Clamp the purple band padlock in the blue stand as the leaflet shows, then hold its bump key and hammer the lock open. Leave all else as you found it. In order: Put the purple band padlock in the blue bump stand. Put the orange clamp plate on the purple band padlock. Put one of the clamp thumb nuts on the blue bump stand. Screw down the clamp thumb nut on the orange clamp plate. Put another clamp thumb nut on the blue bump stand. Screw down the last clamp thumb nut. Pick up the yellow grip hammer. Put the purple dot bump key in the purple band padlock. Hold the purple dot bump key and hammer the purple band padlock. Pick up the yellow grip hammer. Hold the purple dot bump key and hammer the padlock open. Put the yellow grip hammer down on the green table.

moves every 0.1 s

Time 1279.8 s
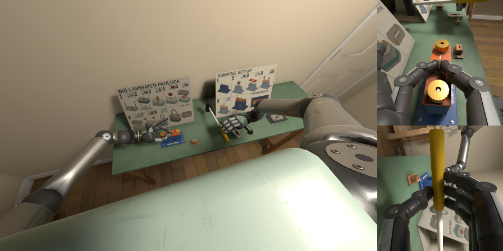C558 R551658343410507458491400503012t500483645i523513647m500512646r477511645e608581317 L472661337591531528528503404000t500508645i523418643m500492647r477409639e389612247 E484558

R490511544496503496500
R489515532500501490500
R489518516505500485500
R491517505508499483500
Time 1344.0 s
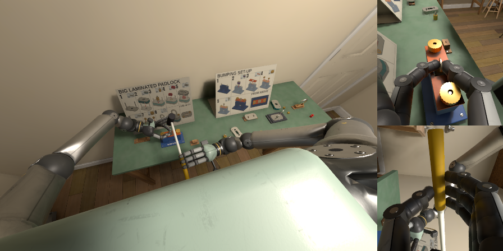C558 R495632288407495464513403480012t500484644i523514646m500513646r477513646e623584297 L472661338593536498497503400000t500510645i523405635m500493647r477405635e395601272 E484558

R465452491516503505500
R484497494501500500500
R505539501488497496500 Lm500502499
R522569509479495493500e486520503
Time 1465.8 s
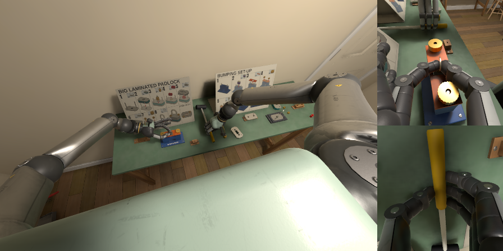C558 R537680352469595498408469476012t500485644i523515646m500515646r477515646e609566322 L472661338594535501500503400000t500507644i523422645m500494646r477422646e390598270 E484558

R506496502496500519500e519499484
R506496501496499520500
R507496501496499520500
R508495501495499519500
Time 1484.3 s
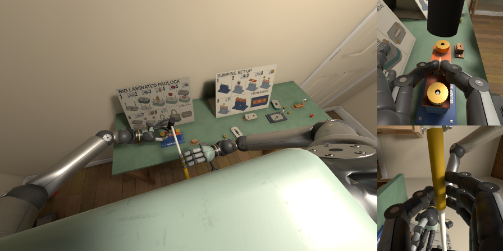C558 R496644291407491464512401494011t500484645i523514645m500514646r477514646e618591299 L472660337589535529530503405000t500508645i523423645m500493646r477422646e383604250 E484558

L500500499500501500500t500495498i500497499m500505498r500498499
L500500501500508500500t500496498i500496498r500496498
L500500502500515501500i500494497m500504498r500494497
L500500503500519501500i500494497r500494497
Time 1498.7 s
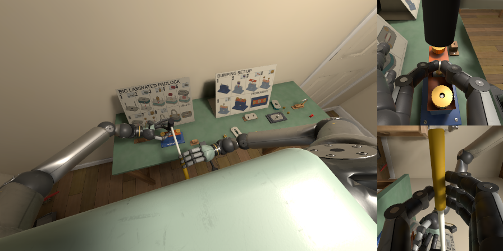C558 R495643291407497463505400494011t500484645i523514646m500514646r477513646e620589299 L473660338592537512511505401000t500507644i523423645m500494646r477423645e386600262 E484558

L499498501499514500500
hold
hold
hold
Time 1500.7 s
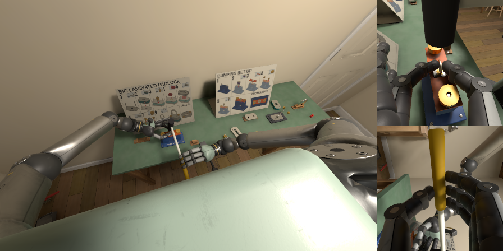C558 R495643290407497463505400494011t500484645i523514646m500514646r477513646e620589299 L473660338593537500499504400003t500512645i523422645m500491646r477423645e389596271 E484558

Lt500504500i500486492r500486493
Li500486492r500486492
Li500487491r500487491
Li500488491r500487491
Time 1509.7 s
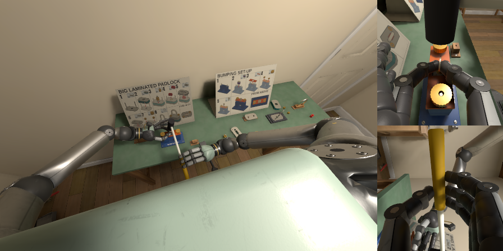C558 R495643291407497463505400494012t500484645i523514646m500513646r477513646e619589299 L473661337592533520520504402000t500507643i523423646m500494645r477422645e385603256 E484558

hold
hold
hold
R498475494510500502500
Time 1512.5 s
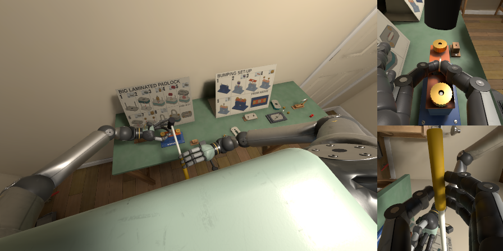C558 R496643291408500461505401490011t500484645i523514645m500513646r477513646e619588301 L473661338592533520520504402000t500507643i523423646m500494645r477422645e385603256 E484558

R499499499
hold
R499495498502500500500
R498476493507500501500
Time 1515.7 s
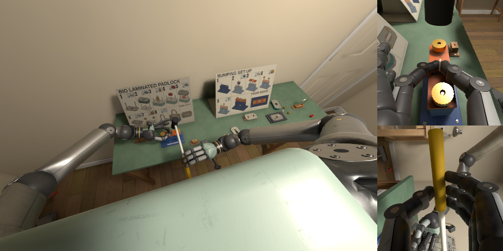C558 R500643292409502459501400492011t500484645i523514646m500514646r477513647e621584301 L473661338593533517516504401000t500507643i523423646m500494645r477422645e386602259 E484558

R533500508
R538502513501499499500
R540504516500499498500
R542507520500499497500
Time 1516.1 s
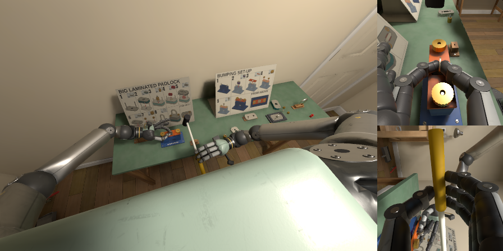C558 R516644298409504459499400492011t500484645i523514646m500514646r477513646e627577298 L473661338593533517516504401000t500507643i523423646m500494645r477422645e386602259 E484558

R541509522500498497500
R540510523500498496500
R540510523500498496500
R541510524500498496500
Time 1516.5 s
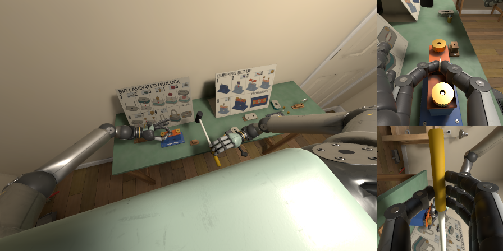C558 R534649308410509457493400493011t500484645i523514646m500514646r477513646e628572298 L472661338593533517516504401000t500507643i523423646m500494645r477422645e385602259 E484558

R540510524499498496500
R536510527499498496500
R530510531499499496500
R515510538497500496500
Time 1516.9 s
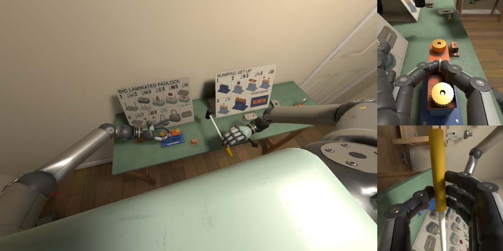C558 R551654320412513455487401495011t500484645i523514646m500514646r477513646e624572304 L472661338593533517516504401000t500507643i523423646m500494645r477422645e385602259 E484558

R501510544495501497500
R493510547495502498500
R490510547495503498500e464518526
R489509546495503498500e462520522
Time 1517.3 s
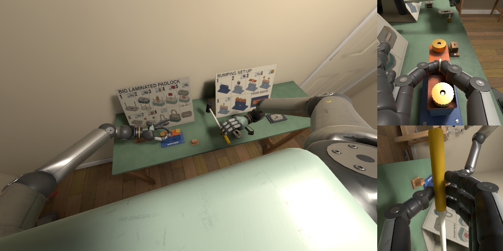C558 R551658340411513457484401504011t500484645i523514646m500514646r477513646e610578316 L473661338593533517516504401000t500507643i523423646m500494645r477422645e385602259 E484558

R490511544496503496500
R490516532500501490500
R489519517505500485500
R490517505508499483500
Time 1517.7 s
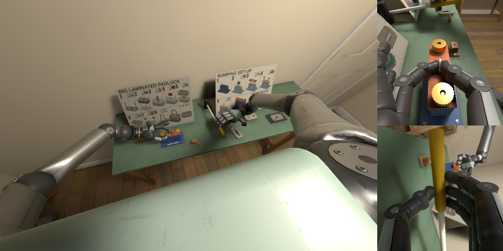C558 R547665354412525458471405505011t500484645i523514646m500514646r477513646e598582323 L473661337593533517516504401000t500507643i523423646m500494645r477422645e386602258 E484558

R493513498510499483500
R493511497512499482500
R493510496512499483500
R492509496511499483500
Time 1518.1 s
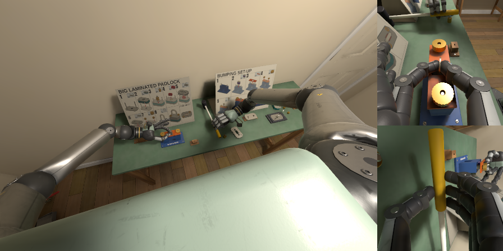C558 R544672354423552463447415491011t500484645i523514646m500514646r477513646e605575321 L472661338593533517516504401000t500507643i523423646m500494645r477422645e385602258 E484558

R492508498511499482500
R492506498510499482500
R492505497509500482500
R492506497509501481500
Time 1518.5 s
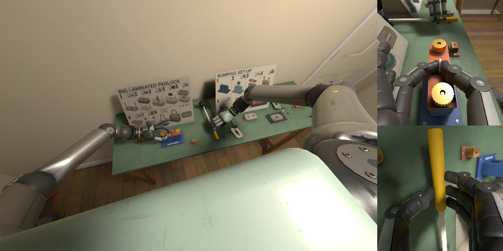C558 R541676353440575471427434479011t500484645i523514646m500514646r477513646e610570320 L473661338593533517516504401000t500507643i523423646m500494645r477422645e385602259 E484558

R492505497509501481500
R492504497508500481500
R492503497506501481500
R492503498506501481500
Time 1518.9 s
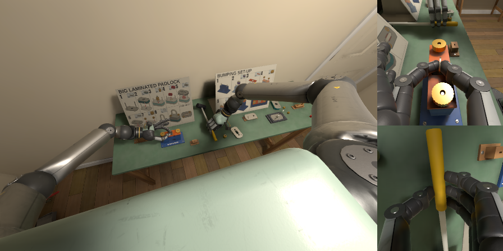C558 R539678352464591481412460475011t500484645i523514646m500514646r477513647e607568323 L473661338593533517516504401000t500507643i523423646m500494645r477422645e385602259 E484558

R492502498505501481500
R492502497504501482500
R493502497503501484500e470498518
R495501498503500486500
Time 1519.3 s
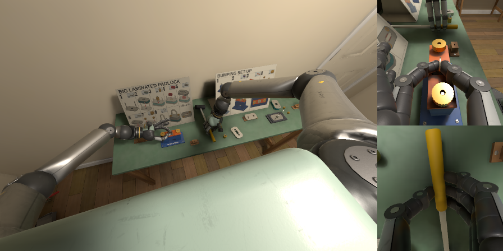C558 R536680352489599487404486474011t500484645i523513646m500514646r477514647e597567330 L473661338593533517516504401000t500507643i523423646m500494645r477422645e386602259 E484558

R496500498503500487500
R496500498502501488500
R497500498501501490500
R497500498501500492500
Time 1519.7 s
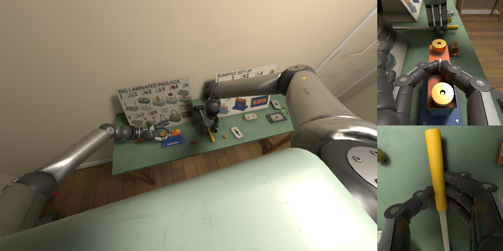C558 R535680352507599490403504475011t500484645i523513646m500514646r477514647e586567334 L473662338593533517516504401000t500507643i523423646m500494645r477422645e386602259 E484558

R498500499501500494500
hold
R500499499500500499500
hold
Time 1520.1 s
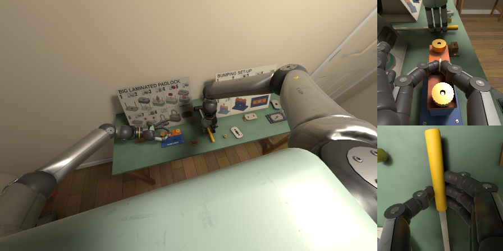C558 R535680351512599490404510475011t500484645i523513646m500514646r477514647e582568336 L473662338593533517516504401000t500507643i523423646m500494645r477422645e386602259 E484558

hold
R499499499501501498500
R499500499501501496500
R498501500502502493500
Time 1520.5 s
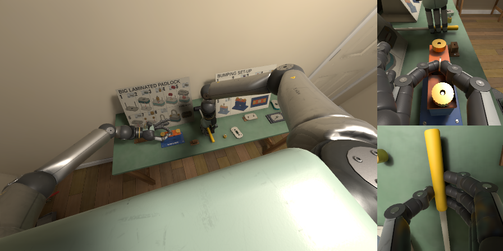C558 R535681352517598491404514476011t500484645i523513646m500514646r477514647e580568336 L473662338593533517516504401000t500507643i523423646m500494645r477422645e386602259 E484558

R498501500503502492500
R498501498503502492500e475501506
R499501499502502492500
R499500500502501494500e480498504
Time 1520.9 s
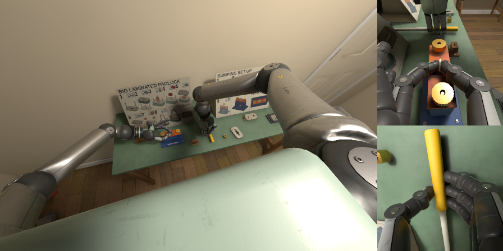C558 R534681352528596494406526480011t500484645i523513646m500514646r477514646e571568338 L473661338593533517516504401000t500507643i523423646m500494645r477422645e386602259 E484558

R499501499502501496500
hold
hold
hold
Rt500511496i500494498m500494498r500494498
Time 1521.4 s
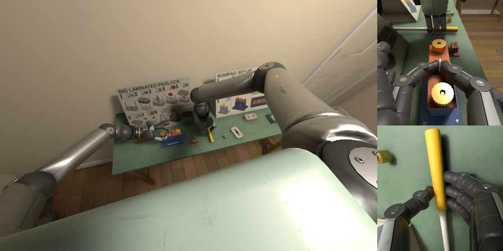C558 R534681352530595496406529481011t500484645i523513646m500514646r477514646e568568339 L473661338593533517516504401000t500507643i523423646m500494645r477422645e386602259 E484558

Rt500501500i500499500m500499500r500499500
Rt500499500i500501500m500501500r500501500
hold
Rt500501499i500502500m500502500r500502500
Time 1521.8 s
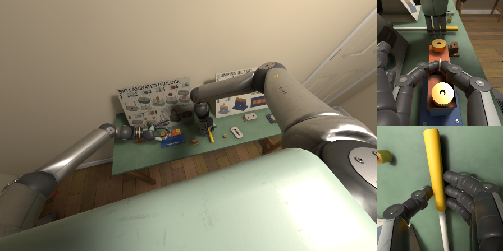C558 R534681352530595496406529481016t500481645i523515646m500516646r477514646e568568339 L473661338593533517516504401000t500507643i523423646m500494645r477422645e386602259 E484558

Rt500500499i500502500r500502500
Rt500496499i500505500m500505500r500507500
Rt500492499i500508500m500508500r500512501
Rt500492499r500513501
Rt500495500i500505501r500513502
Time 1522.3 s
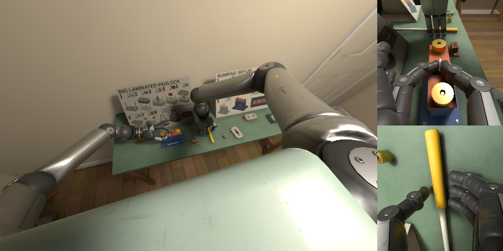C558 R534681352530595496406529481029t500475644i523522646m500522646r477519645e568568339 L473661338593533517516504401000t500507643i523423646m500494645r477422645e386602259 E484558

Rt500499500m500504500r500513502
Rt500500501m500504501r500512503
Rr500512503
Rr500512503
R499498499r500513503
R499493499
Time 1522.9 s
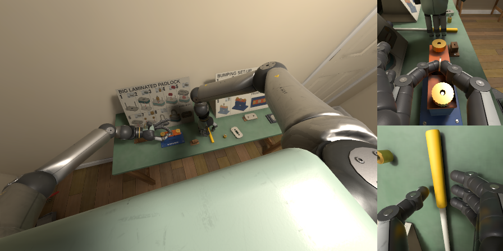C558 R534680352530595496406529481033t500474645i523523647m500525647r477524646e568568339 L473661338593533517516504401000t500507643i523423646m500494645r477422645e386602259 E484558

R500492499m500501500r500511503e498493502
R500495499m500499500r500502501
Rr500493499
Rr500491499
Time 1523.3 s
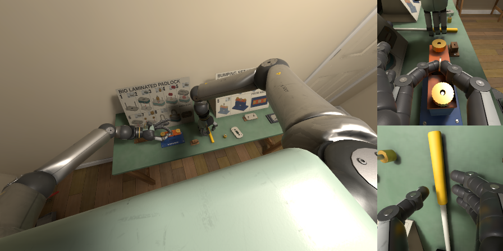C558 R534678352530595495406529481033t500474645i523523647m500525647r477532648e569566339 L473661338593533517516504401000t500507643i523423646m500494645r477422645e386602258 E484558

Rr500492499
R501500499500500501500t500503500i500498500m500497500r500497499
R501500499501499503500r500495499
R501500499502498506500t500504499i500498499m500498499r500497499
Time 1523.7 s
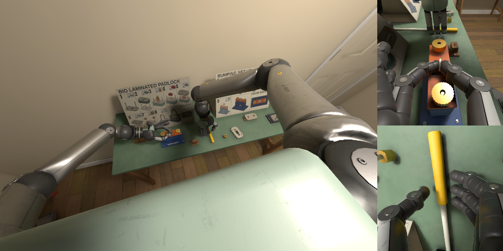C558 R534678352528596496406527480029t500476645i523522647m500523647r477524647e570565339 L473661337593533517516504401000t500507643i523423646m500494645r477422645e386602258 E484558

R502500499502498509500t500501500i500499500m500499500r500499500
R503500499503498510500r500499500
R503500498503498511500
R502501498503498510500
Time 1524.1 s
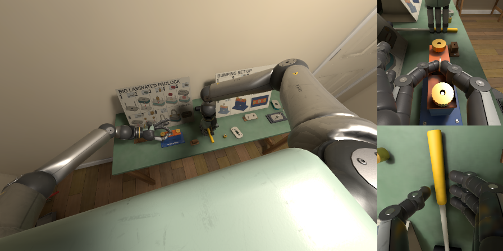C558 R535679351514599500403514478027t500477645i523521647m500522647r477522646e583564336 L473661338593533517516504401000t500507643i523423646m500494645r477422645e386602258 E484558

R502501499502498509500
R502501499502498508500
R502501499502499507500
R501503498502499505500
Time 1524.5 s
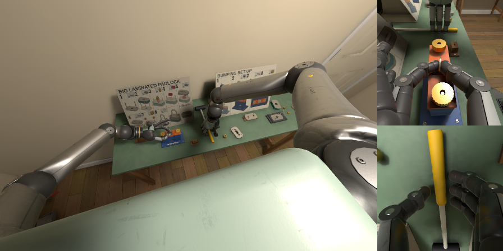C558 R535680351502600504403503476027t500477645i523521647m500522647r477522646e592564333 L473661338593533517516504401000t500507643i523423646m500494645r477422645e386602259 E484558

R501507499501499503500
R500507499500500502500
R500503500
hold
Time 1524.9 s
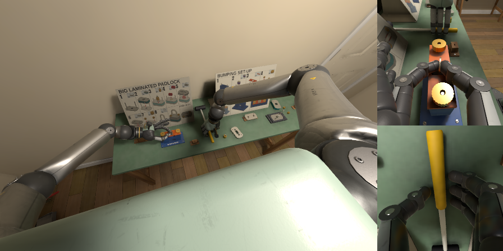C558 R535682351499600504403500475027t500477645i523521647m500522647r477522646e594565332 L473661338593533517516504401000t500507643i523423646m500494645r477422645e386602259 E484558

R500500499
Ri500501500
hold
hold
hold
R500500498
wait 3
Rt500504500i500497500m500496500r500497500
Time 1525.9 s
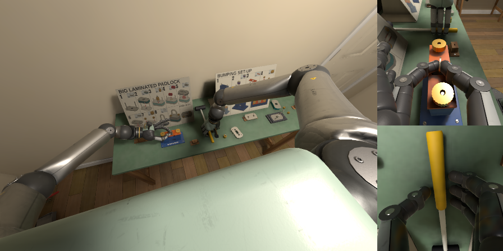C558 R535682351499600504403500475027t500477645i523521646m500522647r477522646e594566332 L473661338593533517516504401000t500507643i523423646m500494645r477422645e386602259 E484558

Rt500505500i500496500m500494500r500495500
Rt500505500
Rt500505500i500496500m500494500r500495500
Rt500505500i500496500m500494500r500495500
